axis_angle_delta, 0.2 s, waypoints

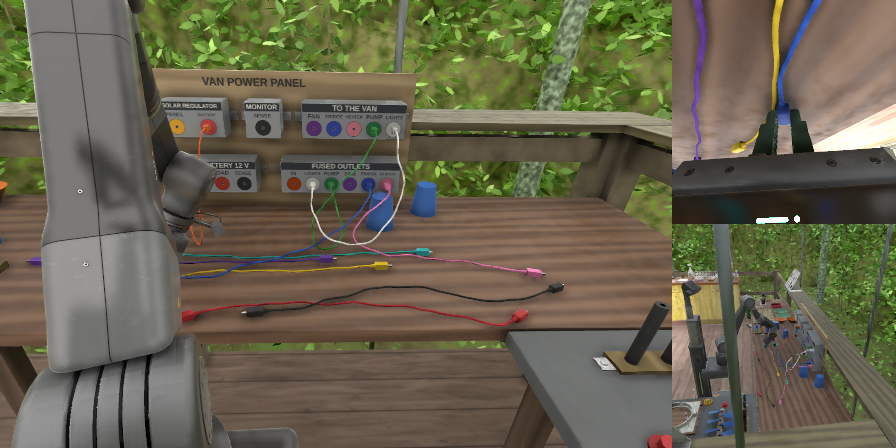R 453 174 20, -27 46 -85, -86 -50 0, 14. Base. Camera -136 -151 443, 89 -7 -46, -7 -100 2

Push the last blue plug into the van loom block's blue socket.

position: 0.0 0.0 0.0; rotation: 0.17 -0.98 -0.13 0.1; gripper: 0.0
base: 0.0 -0.1 0.0
